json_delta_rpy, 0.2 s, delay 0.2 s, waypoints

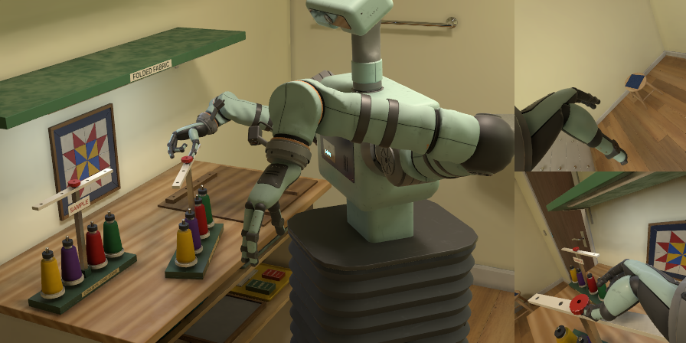R 336 -452 283, 35 75 -56, 91 -42 0, 25, tips 11 12 105, 13 62 105, 5 36 62. L 408 520 471, 0 0 -100, -71 -71 0, 81, tips 13 10 103, 18 -89 104, 3 -90 105. Base. Camera 704 1482 948, -27 -90 -34, -95 30 -3

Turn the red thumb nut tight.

{"right": {"position": {"x": -3.6, "y": 22.1, "z": 0.0}, "rotation": {"roll": -0.3, "pitch": 0.0, "yaw": 0.3}, "grip": 0.25, "thumb": {"thumb_x": 2.0, "thumb_y": 4.1, "thumb_z": -0.1}, "index": {"index_x": -0.2, "index_y": -0.6, "index_z": 0.2}, "middle": {"middle_x": 0.0, "middle_y": 0.0, "middle_z": 0.1}}, "left": {"position": {"x": -1.9, "y": 0.6, "z": 0.0}, "rotation": {"roll": -0.1, "pitch": -0.4, "yaw": -0.1}}, "base": {"forward": 0.2, "left": 0.1, "turn_left": 0.1}}
